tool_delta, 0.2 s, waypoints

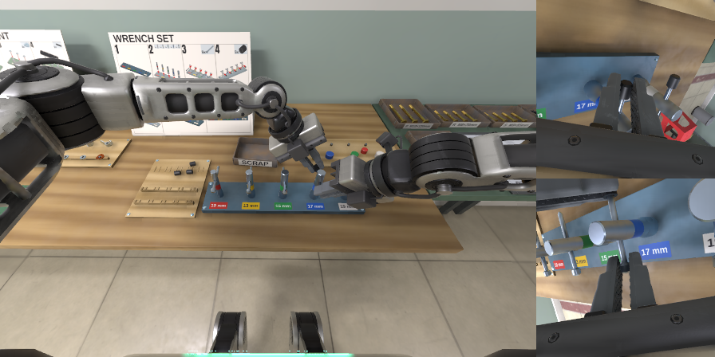R 119 345 252, -50 79 35, 85 53 -1, 9. L 115 341 329, 58 82 -1, 82 -58 -1, 12. Base. Head 0 50. Camera 426, 0 77 64, 100 0 0

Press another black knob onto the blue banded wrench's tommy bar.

R500500500500500500491 L500500500500500500488 B500500500
